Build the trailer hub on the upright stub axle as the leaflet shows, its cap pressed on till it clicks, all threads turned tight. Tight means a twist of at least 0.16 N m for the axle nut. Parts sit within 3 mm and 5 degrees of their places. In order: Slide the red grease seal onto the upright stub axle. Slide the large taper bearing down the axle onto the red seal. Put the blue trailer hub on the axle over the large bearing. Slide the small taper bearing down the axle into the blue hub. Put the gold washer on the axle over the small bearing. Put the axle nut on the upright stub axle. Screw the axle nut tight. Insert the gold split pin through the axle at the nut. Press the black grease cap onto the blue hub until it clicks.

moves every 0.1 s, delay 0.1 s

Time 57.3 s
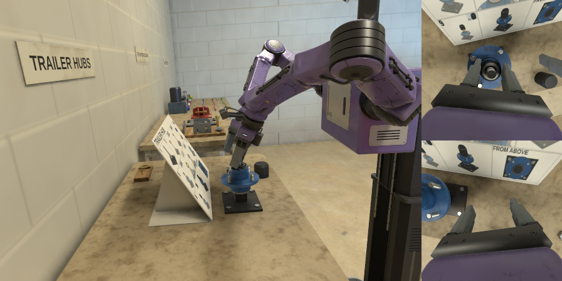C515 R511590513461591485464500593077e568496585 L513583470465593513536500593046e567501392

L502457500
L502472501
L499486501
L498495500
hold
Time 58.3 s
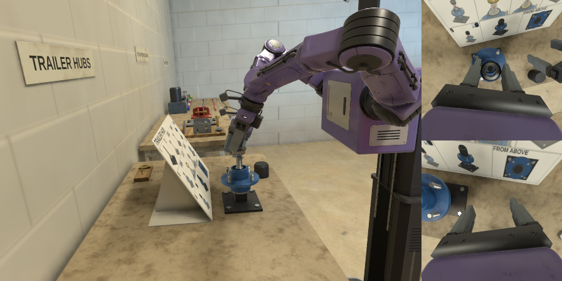C515 R512589513461591485464500593077e568496585 L513569470464592514536500593046e570498391

hold
hold
L500505500500499502500
L500512501500499503500
L500524500
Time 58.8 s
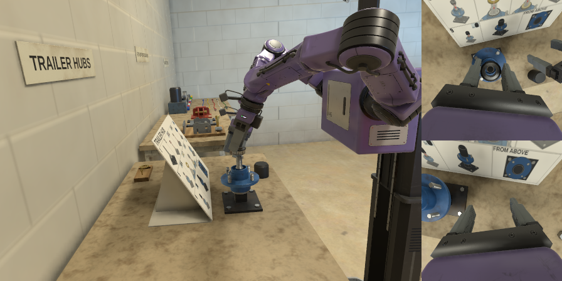C515 R512589513461591485464500593077e568496585 L513570470463592513536501593046e570498391

L500531500
L500531500
L500525500
L501519500
L501515500
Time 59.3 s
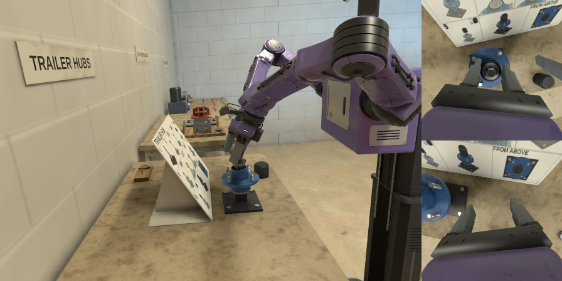C515 R512589513461591485464500593077e568496585 L513581470462592513535501594046e566501392

L501510500
hold
hold
hold
L500496499
L500485499
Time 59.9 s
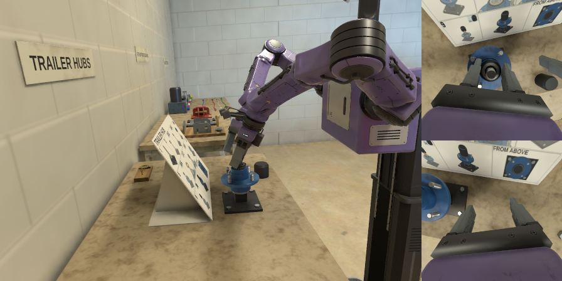C515 R512589513460591485464500593077e568496585 L513583470461591513535501594046e566502392

L500471499
L500457500
L502458500
L502472500
L500486500
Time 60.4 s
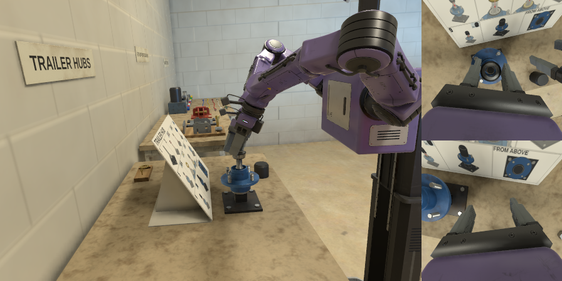C515 R512589513460591485464500593077e568496585 L513570470462591513535501594046e570498391

hold
L499498500
hold
hold
hold
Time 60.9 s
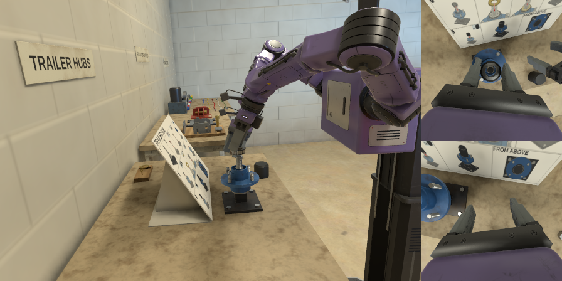C515 R512589513461591485464500593077e568496585 L513569470462592513535501594046e571497391

hold
hold
hold
hold
L500504500501500503500
L500509500502500505500
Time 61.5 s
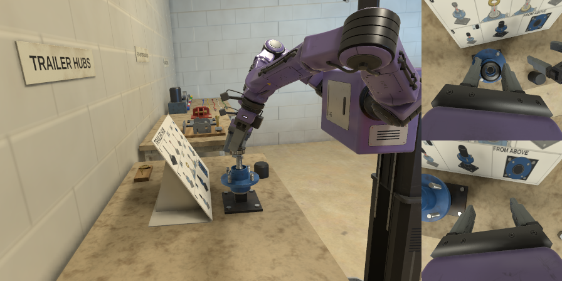C515 R512589513461591485464500593077e568496585 L513569470462591513535501594046e571497390

L501522500502500505500
L501531500
L501533500
L500528500
L500521500
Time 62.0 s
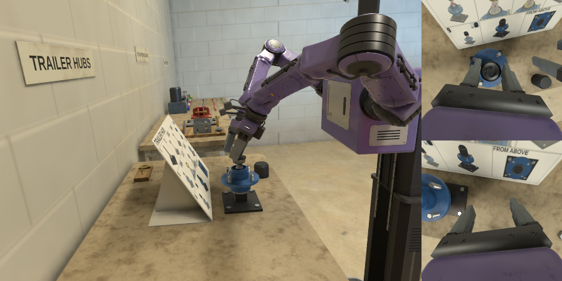C515 R512589513461591485464500593077e568496585 L513579470457589515535501594046e568501390

L501516500
L501510500
hold
hold
hold
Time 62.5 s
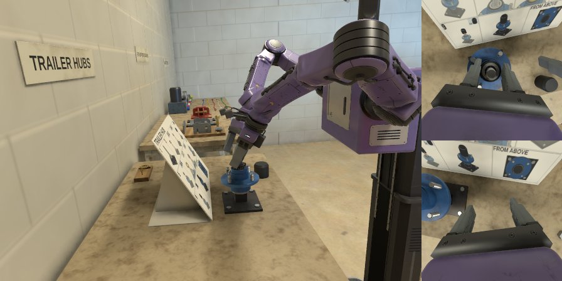C515 R512589513460591485464500593077e568496585 L513583470456589515535501594046e567502391

L501497499
L501486499
L501471499
L501458499
L502458500
L502472500
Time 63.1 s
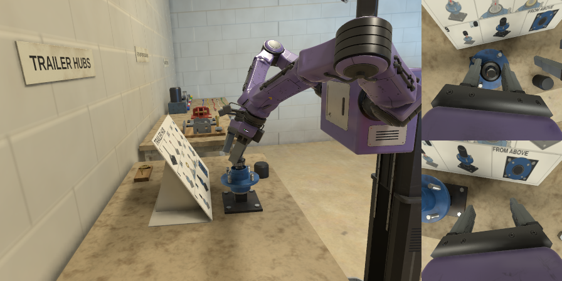C515 R511589513461591485464500593077e568496585 L513574470458589515535501594046e571499389

L499486501
hold
hold
hold
hold
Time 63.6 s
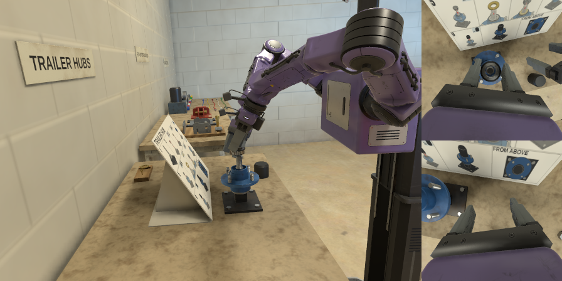C515 R511590513461591485464500593077e568496585 L513569470458589515535501594046e571498389

hold
hold
hold
hold
hold
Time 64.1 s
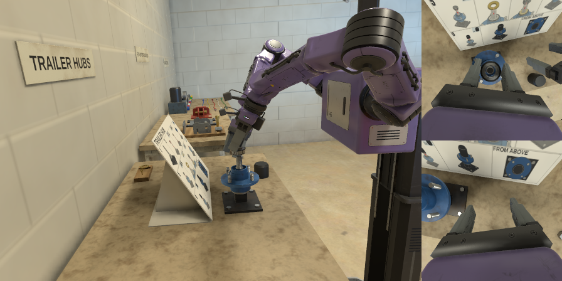C515 R512590513461591485464500593077e568496585 L513569470458589515535501594046e571498389

L501500500501500504500
L501502500502501507500
L501512499502501507500
L501522499
L501530500
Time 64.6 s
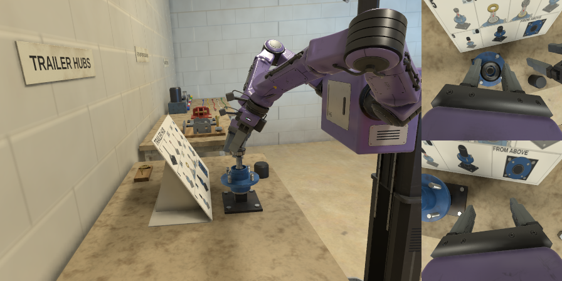C515 R512589513461591485464500593077e568496585 L513571470452586517536502593046e572499388

L500532500
L500527501
L500521500500498500500
L501513499500492500500
L500507498500484500500
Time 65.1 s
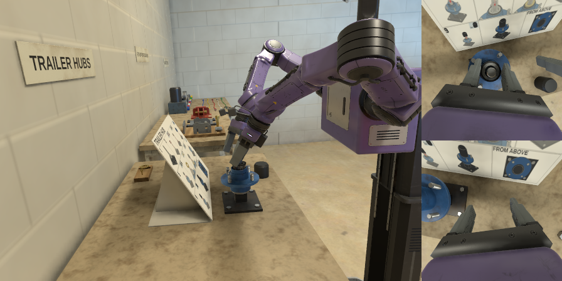C515 R512589513461591485464500593077e568496585 L513582470451586517535502594046e568502389

L500507498500479499500
L499504498500477500500
L500501499500484500500
L500501499500492500500
L500501500500504500500
